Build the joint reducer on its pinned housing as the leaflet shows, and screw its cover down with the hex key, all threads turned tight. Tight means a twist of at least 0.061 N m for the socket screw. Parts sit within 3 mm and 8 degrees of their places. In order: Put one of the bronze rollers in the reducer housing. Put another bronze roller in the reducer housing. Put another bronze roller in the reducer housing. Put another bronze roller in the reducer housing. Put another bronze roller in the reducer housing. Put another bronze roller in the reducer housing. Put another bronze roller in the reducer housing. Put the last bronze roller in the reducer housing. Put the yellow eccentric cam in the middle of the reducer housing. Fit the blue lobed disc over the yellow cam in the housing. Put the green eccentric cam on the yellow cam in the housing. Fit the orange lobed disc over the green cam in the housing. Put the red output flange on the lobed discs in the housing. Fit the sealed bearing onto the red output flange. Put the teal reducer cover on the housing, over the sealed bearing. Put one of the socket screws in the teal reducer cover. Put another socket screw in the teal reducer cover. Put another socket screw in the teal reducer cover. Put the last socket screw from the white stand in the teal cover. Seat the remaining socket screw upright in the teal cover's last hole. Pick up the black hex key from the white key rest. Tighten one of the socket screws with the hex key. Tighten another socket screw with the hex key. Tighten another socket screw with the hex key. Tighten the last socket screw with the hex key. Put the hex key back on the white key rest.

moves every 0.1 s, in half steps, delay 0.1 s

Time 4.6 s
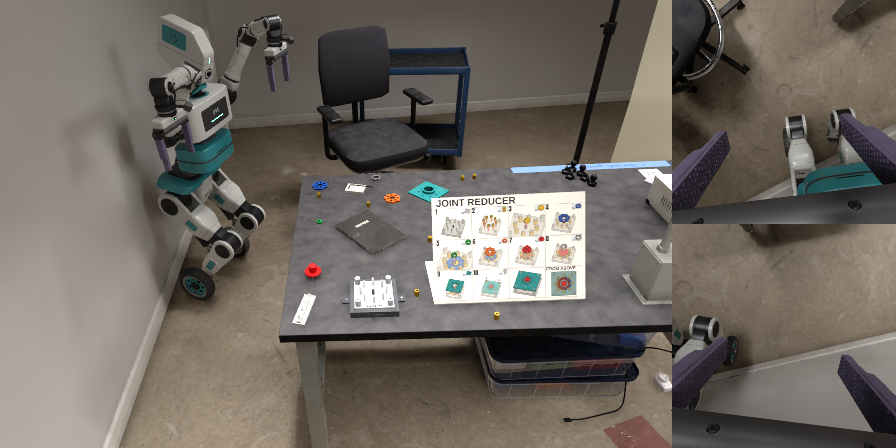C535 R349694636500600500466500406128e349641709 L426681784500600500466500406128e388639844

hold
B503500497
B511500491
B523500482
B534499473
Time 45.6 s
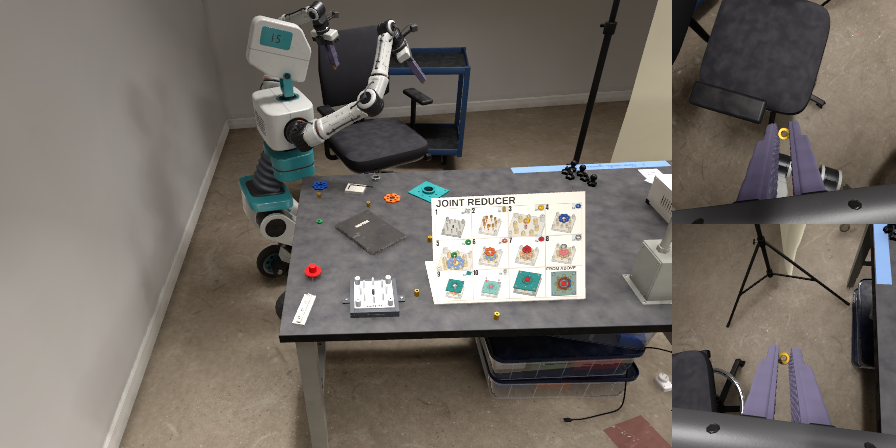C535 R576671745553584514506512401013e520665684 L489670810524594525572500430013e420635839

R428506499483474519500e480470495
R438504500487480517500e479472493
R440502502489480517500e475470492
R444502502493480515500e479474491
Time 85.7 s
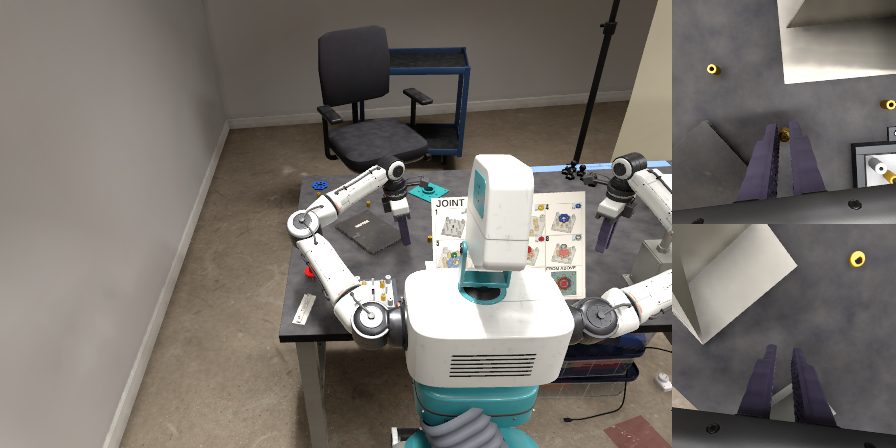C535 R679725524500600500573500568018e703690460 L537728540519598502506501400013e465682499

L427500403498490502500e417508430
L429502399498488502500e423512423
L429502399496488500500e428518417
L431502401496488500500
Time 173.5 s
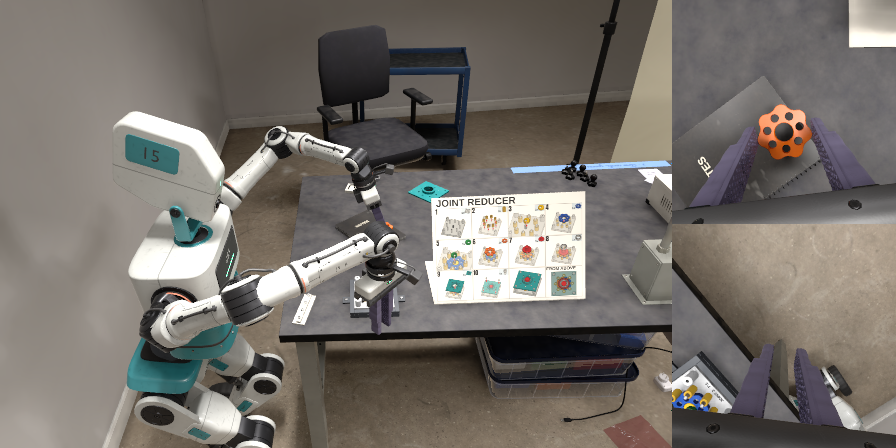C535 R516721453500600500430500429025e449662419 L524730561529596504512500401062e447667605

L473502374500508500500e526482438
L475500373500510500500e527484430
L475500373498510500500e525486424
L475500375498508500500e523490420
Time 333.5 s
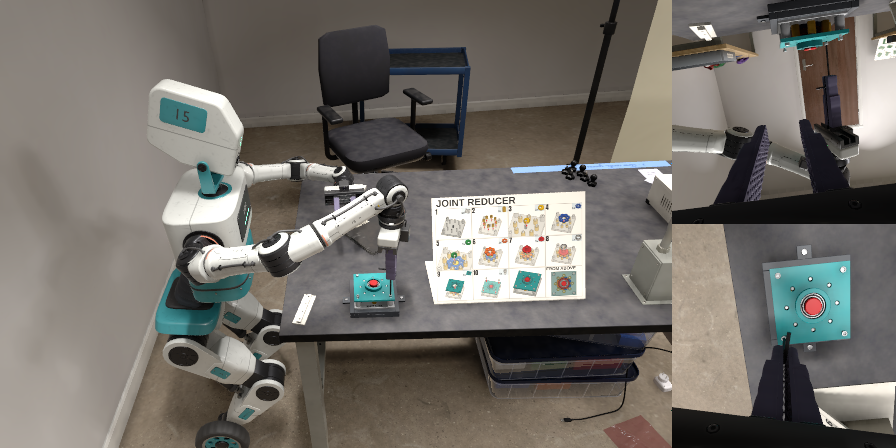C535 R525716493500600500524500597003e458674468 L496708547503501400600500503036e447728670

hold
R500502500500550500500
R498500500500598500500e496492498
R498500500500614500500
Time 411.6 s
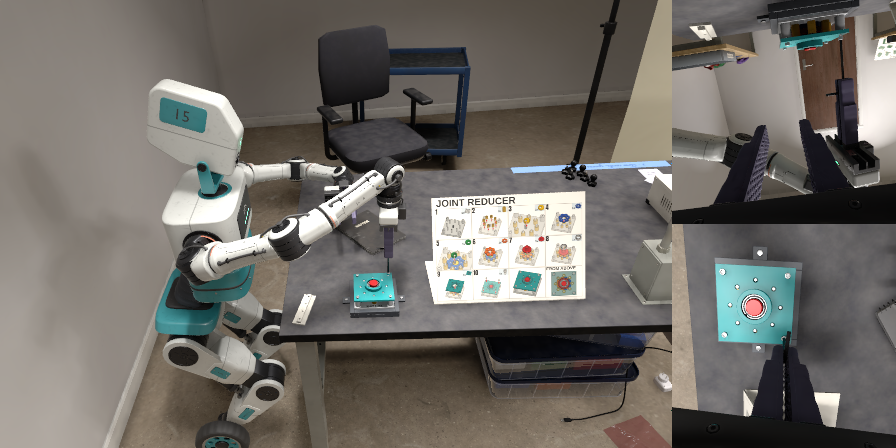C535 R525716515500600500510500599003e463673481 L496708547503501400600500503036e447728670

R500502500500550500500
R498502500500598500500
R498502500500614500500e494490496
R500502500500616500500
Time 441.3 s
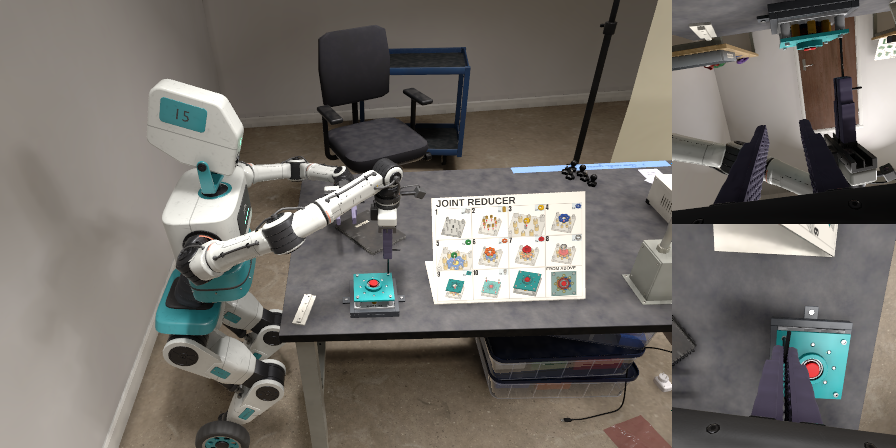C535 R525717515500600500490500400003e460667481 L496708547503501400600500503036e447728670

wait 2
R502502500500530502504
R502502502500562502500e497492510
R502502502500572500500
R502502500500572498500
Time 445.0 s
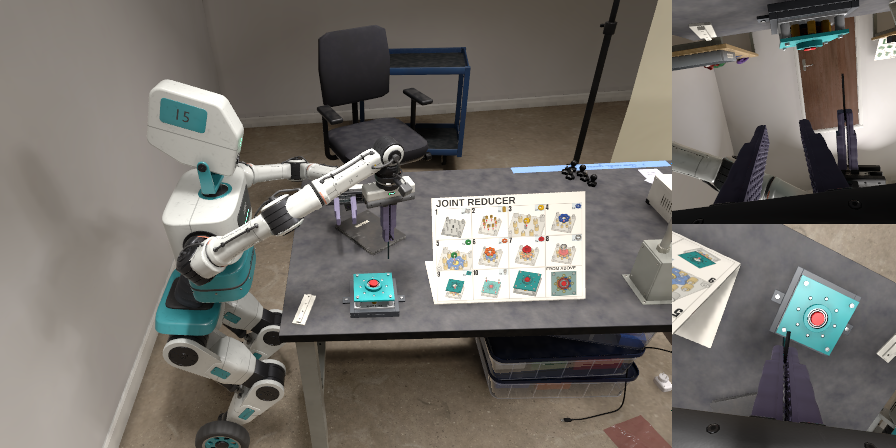C535 R524698516500600500405500469003e459661495 L496708547503501400600500503036e447728670

R457474541498444500500e477468486
R441490552500422500500e471466464
R432500565502408500500e475476462
R429502569502404502500e482486473
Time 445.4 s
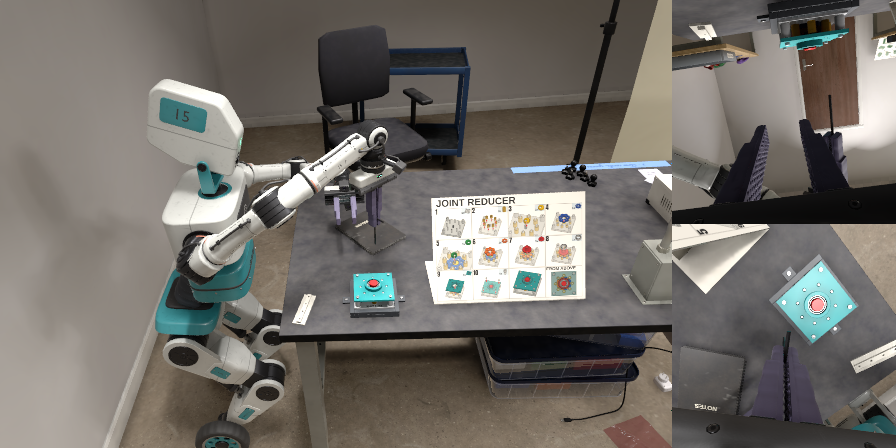C535 R512694527501600500436500423003e453655489 L496708547503501400600500503036e447728670

R429500569500406502500e489490487
R436500567500418502500e494494500
R450500562500434502500e499498512
R470500552502458502500e503500520
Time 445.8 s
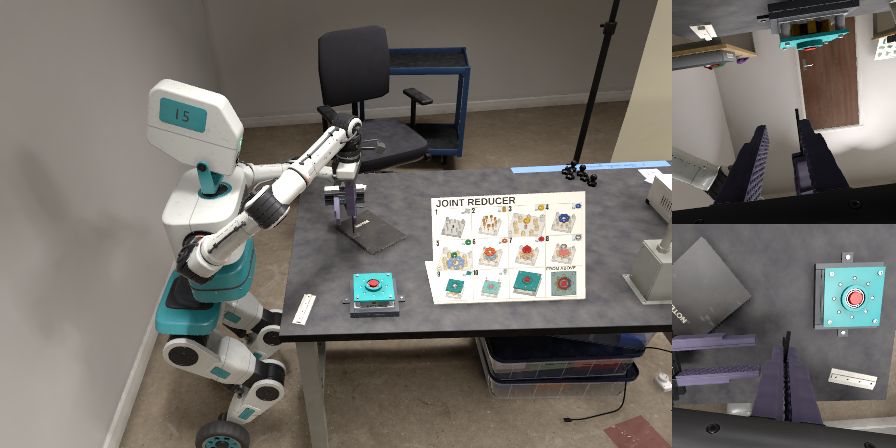C535 R498694542501600499494499400003e452653489 L496708547503501400600500503036e447728670

R483502543502480502500
R494500530
R499500518500498500500
R501500508
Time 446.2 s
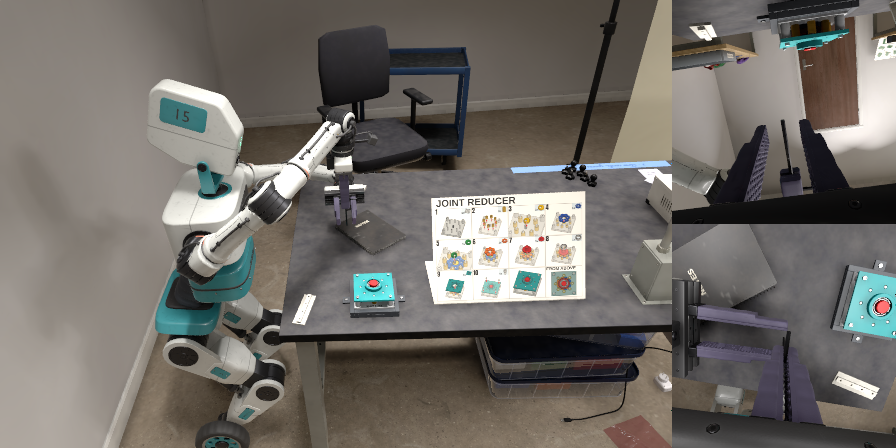C535 R496694549500600500503500400003e452653493 L496708547503501400600500503036e447728670

hold
hold
L500500500500500500464
hold
hold
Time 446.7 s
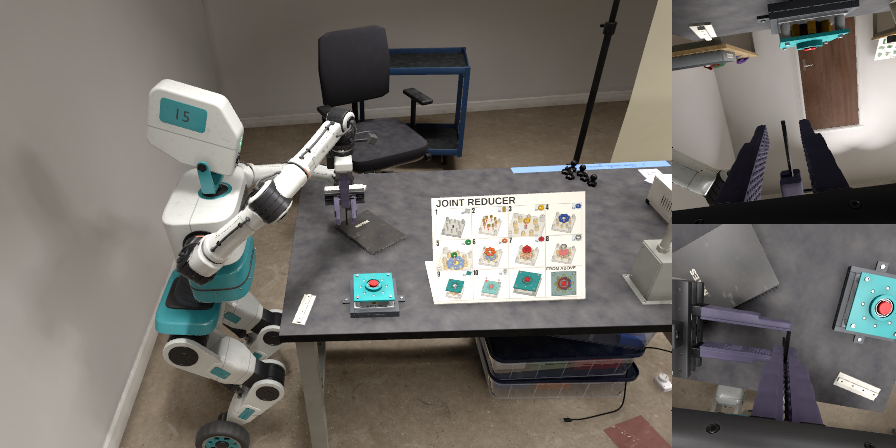C535 R496694549500600500503500400003e452653493 L496708547503501400600500503024e447728670

hold
hold
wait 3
R500500500500502500521
hold
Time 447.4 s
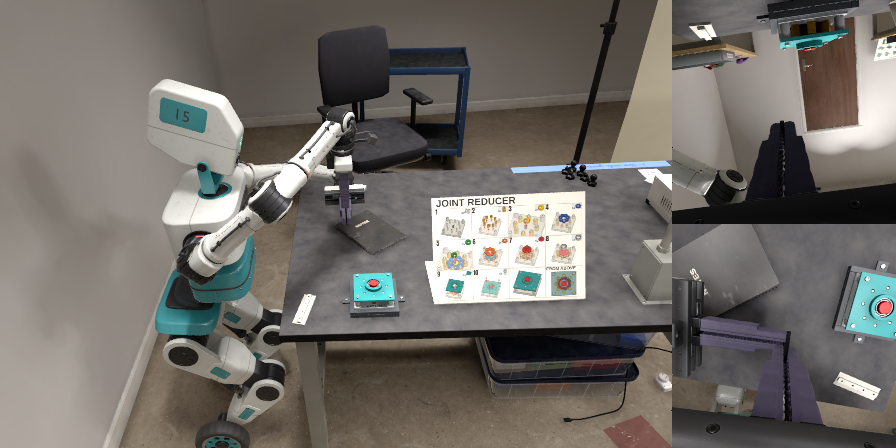C535 R496694549500600500503500400003e452653493 L496708547503501400600500503003e447728670

hold
hold
hold
hold
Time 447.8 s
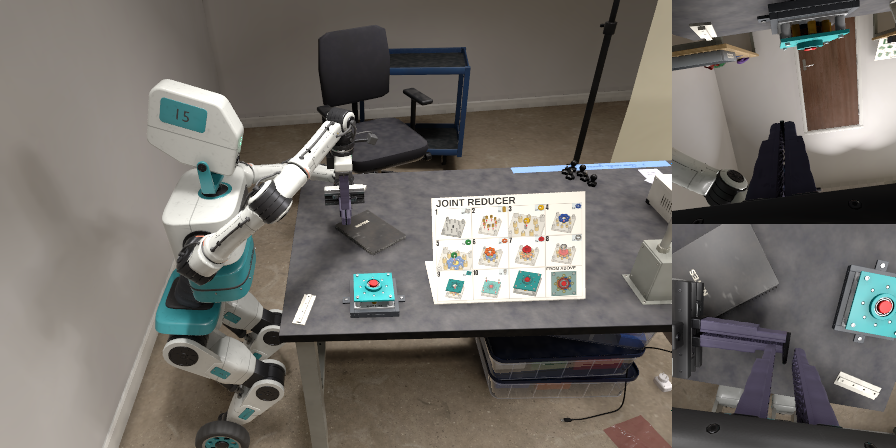C535 R496694549500600500503500400024e452653493 L496708547503501400600500503003e447728670

hold
R500500500
R500492500
R500480500
R500462500
R500442500
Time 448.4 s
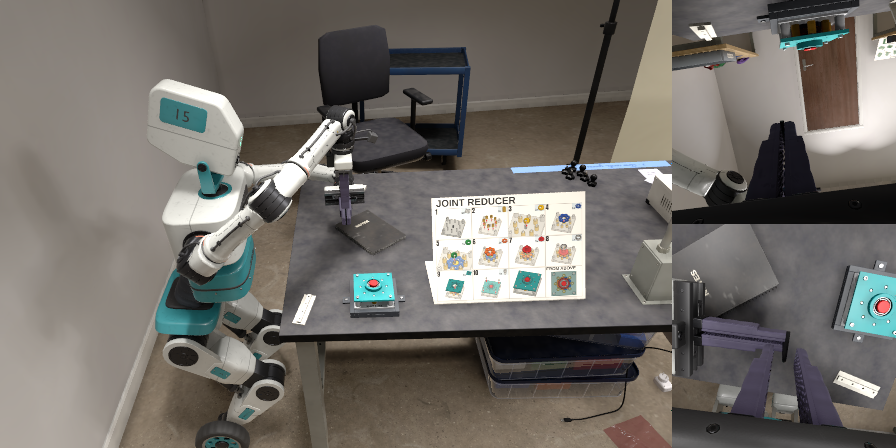C535 R496691549500600500502500400024e452652496 L496708547503501400600500503003e447728670

R500440500e483478541
R498456500e475474538
R498474500e478480528
hold
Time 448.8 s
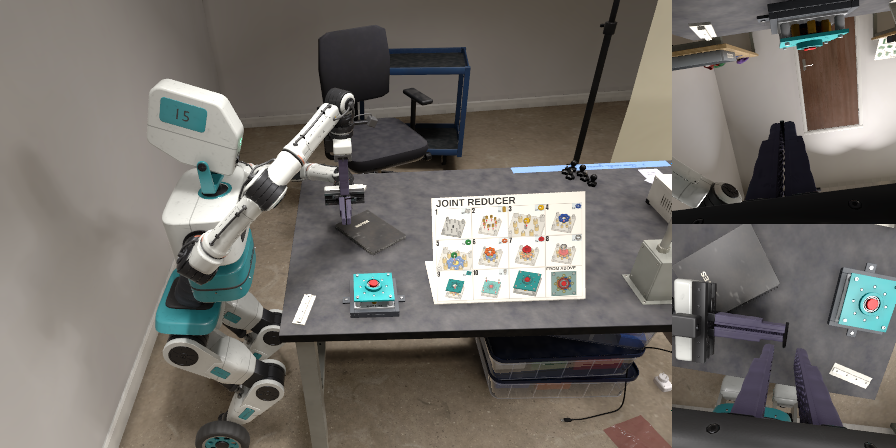C535 R496680549500600500502500400024e447647504 L496708547503501400600500503003e447728670

R502498500
hold
hold
L492504507504504500500
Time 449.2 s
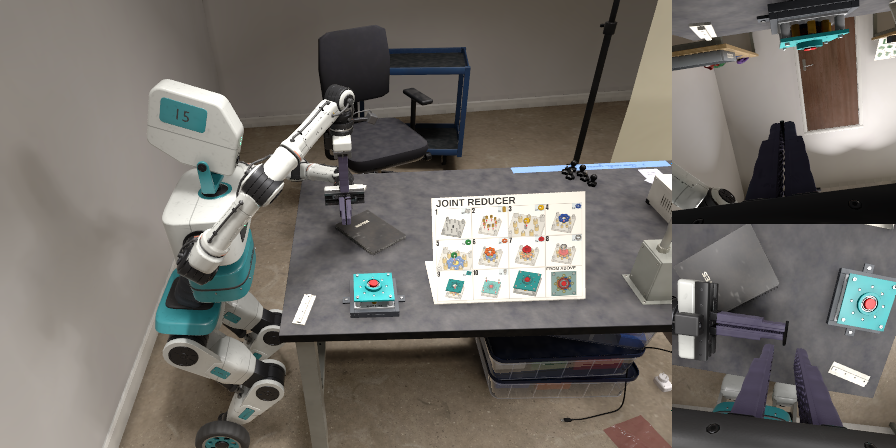C535 R496679549500600500503500400024e447647504 L496708547503501400600500503003e447728670

L483508517508512499500
L472512530516520499500
L461518541522526496500
L453522549526532496500
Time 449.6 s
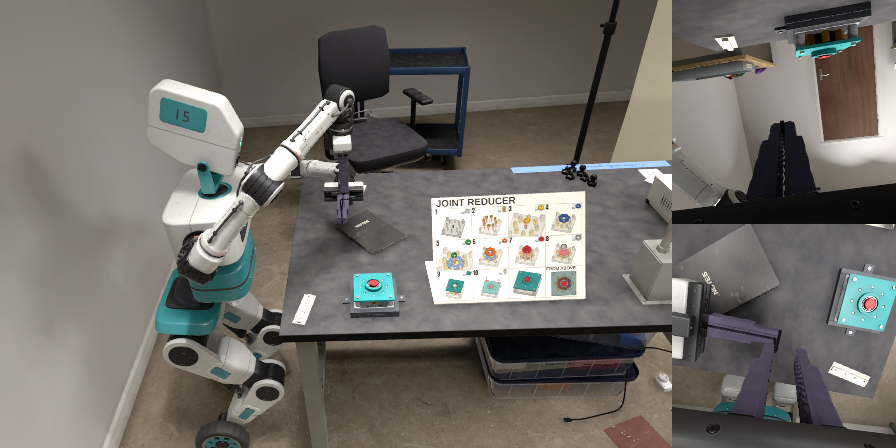C535 R496679549500600500503500400024e447647504 L490710553490512401599499489003e447724672

L452522553528534494500
L454524555528536492500
L460526557530536492500
L478528556529536490500
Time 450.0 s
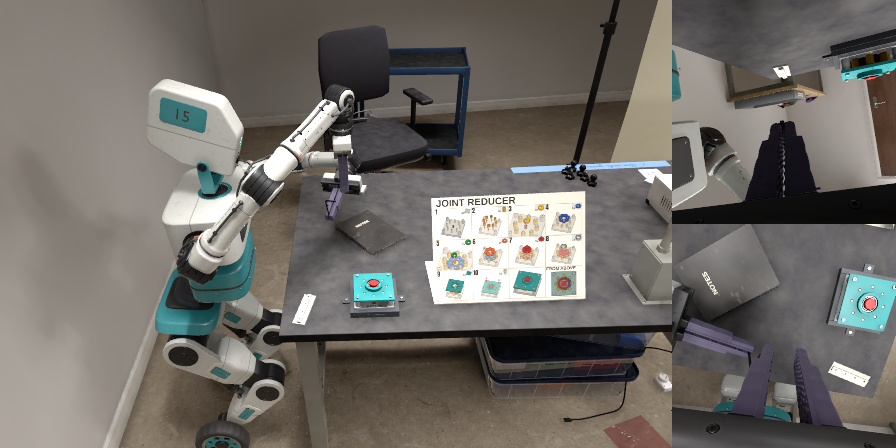C535 R496679549500600500503500400024e447647504 L480716566466533412593499464003e449717672

L498532552527536486500
L517536549525538484500
L532538550527538482500
L538538552527536480500
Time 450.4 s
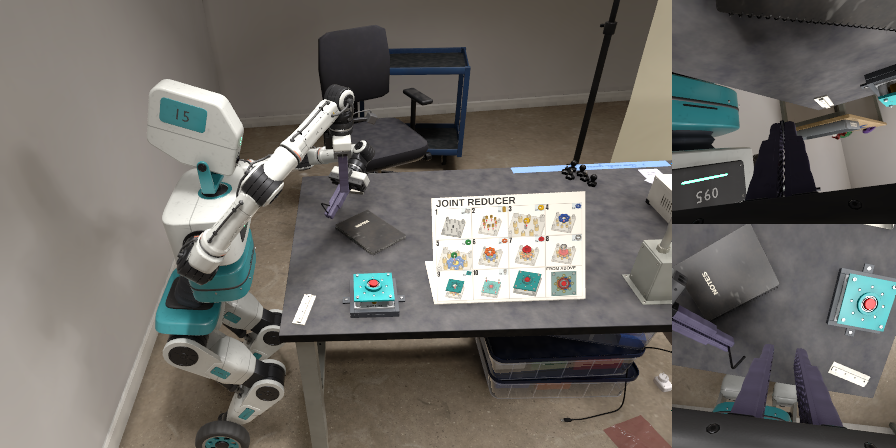C535 R496679549500600500503500400024e447647504 L483723578449553432579499439003e457711662

L540536553525536478500
L536530558521534479500e523448452
L532524560519532479500e512422469
L531516568516532477500e502402476
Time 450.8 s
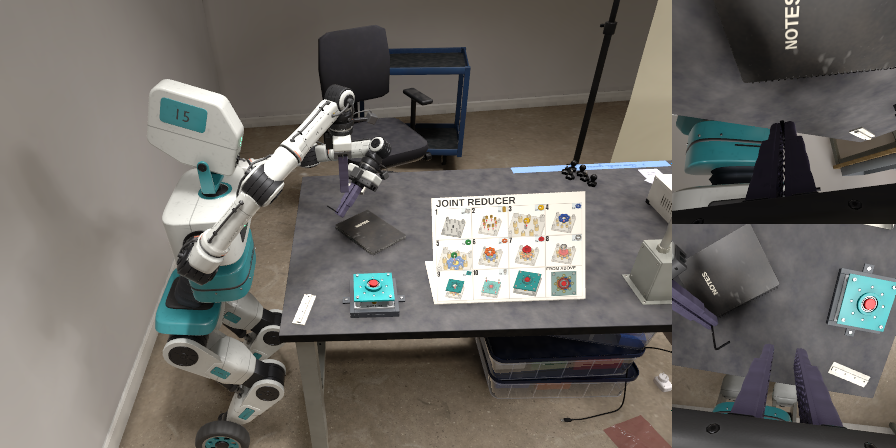C535 R496679549500600500503500400024e447647504 L491730590444570456561499421003e463699652

L531510578514532475500e491400481
L534506588514532473500e487416483
L537504596514536471500e487438487
L539506604514540469500e486460501
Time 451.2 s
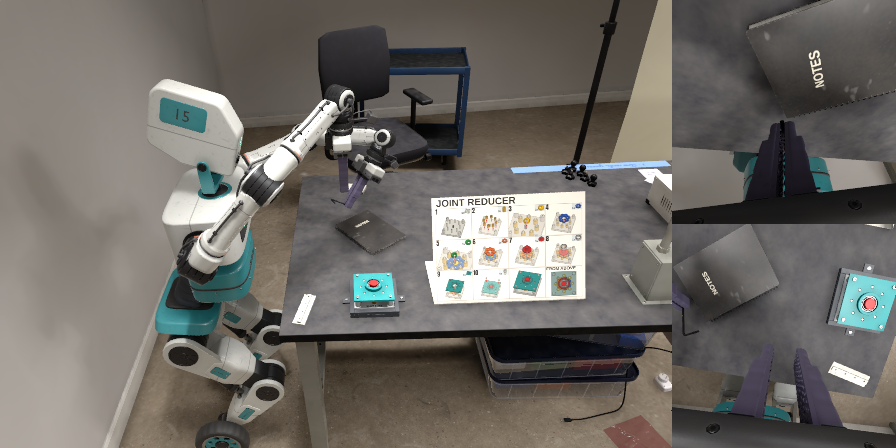C535 R496679549500600500503500400024e447647504 L498731610450584478538498408003e460681648

L542506607512542467500e481476519
L544506607510542465500e476482536
L544506607505542464500e469484550
L545504607504542464500e464488557
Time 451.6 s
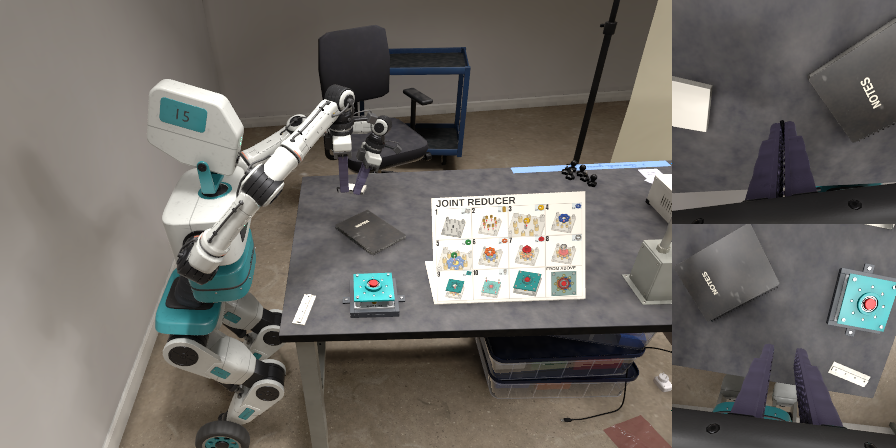C535 R496679549500600500503500400024e447647504 L507732633470595496507498400003e455676655

L547504607500542464500e460496561
L545506599498542466500e460504561
L536516580498534472500e464510553
L526528556498524478500
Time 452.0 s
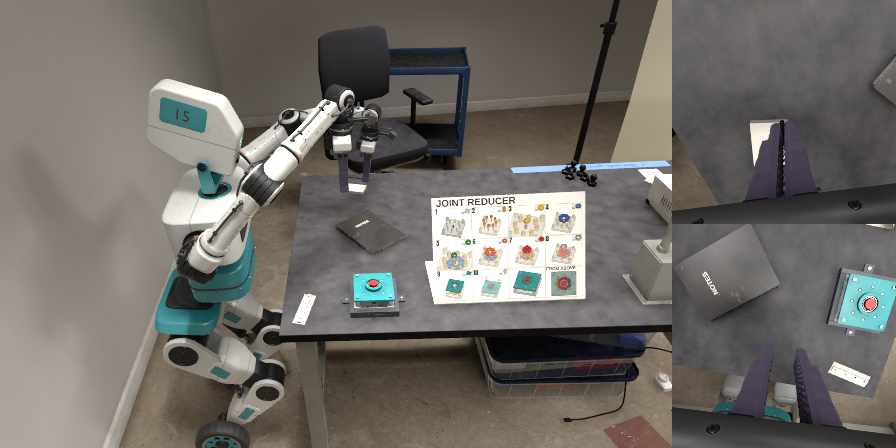C535 R496679549500600500503500400024e447647504 L517734655494600500477499403003e447677668

L514540531499514488500
L507546512
L502542500
L500532500
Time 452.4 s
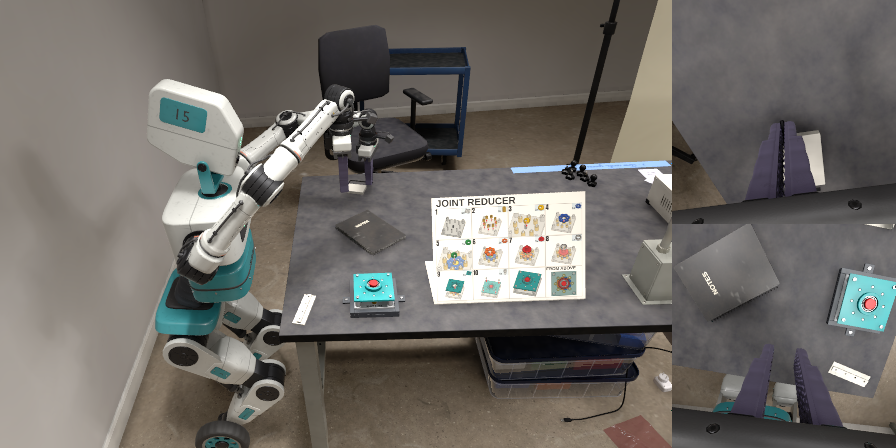C535 R496679549500600500503500400024e447647504 L519743659500600500471500404003e445681672

L500520500500500498500
L500510500500500498517
hold
hold
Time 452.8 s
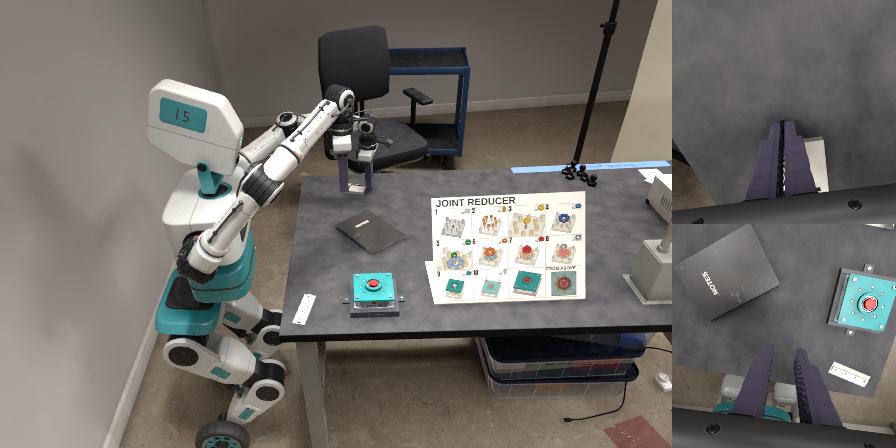C535 R496679549500600500503500400024e447647504 L519746659500600500471501404016e445682673

L500502500
hold
hold
L500490500
L500476500
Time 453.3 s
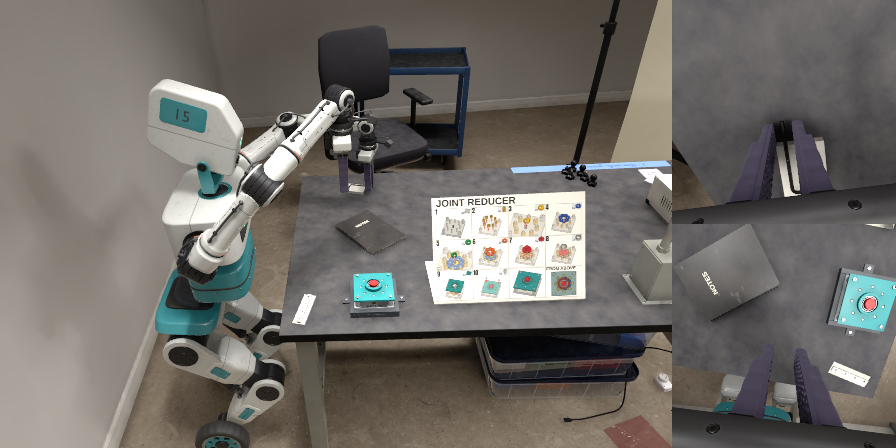C535 R496679549500600500503500400024e447647504 L519746659500600500471500404020e445682673

L500448498
L500424498500500500540e501466482
L500408500e506460474
L500406502e508464469
